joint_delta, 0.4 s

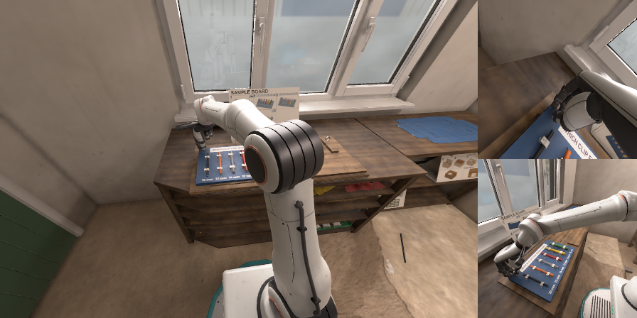R joints -20 20 87 -11 42 -10, 705 259 63, -1 0 -100, 94 34 -1, 0, tips 17 60 174, 30 84 178, 6 77 175, -14 57 94, -31 56 84. Torso joints 284. Base. Head -7 42. Camera 25 148 577, 74 -9 -67, -12 -99 0

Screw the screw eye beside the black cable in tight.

R449510486235575889500t502510496i501500500m501492496r500500500l500500500 B500500500 E500500
